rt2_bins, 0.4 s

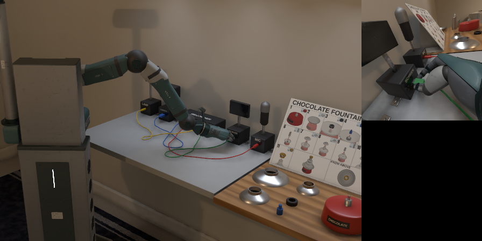R 180 -743 39, 62 -56 -55, -66 -75 1, 7, tips 14 29 124, 16 57 126, 6 45 63. Base. Camera -1898 -507 946, 93 0 -37, 0 -100 1

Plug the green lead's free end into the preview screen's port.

0 129 127 129 128 128 128 255 128 128 128 128 128 128 128 128 128 128 128 128
